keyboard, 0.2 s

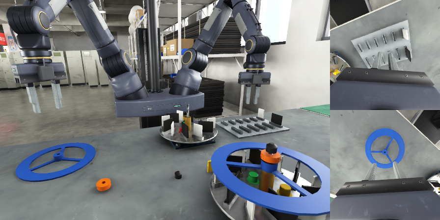R -340 123 500, 0 100 0, 59 0 80, 46. L 361 186 742, 0 100 0, 99 0 -13, 19. Base. Camera 296, -1 28 96, 100 3 0

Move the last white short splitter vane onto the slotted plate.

L> d42 f1 w27 q13
